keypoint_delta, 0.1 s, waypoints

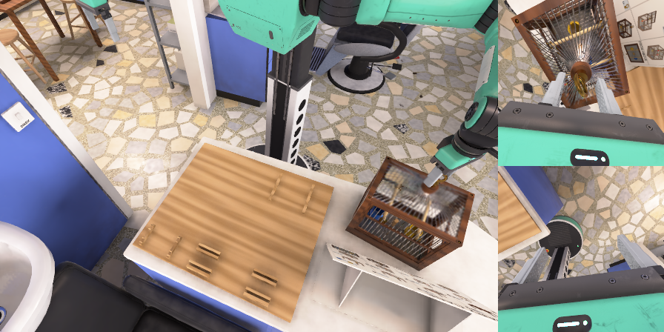R -476 463 881, 0 100 0, -76 0 65, 110. L 472 604 395, 0 100 0, -91 0 -41, 48. Base. Camera 930, -2 81 59, 100 2 0

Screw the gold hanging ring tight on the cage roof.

R500499500500499500500499500 L500499499517500478482500524 B500500500
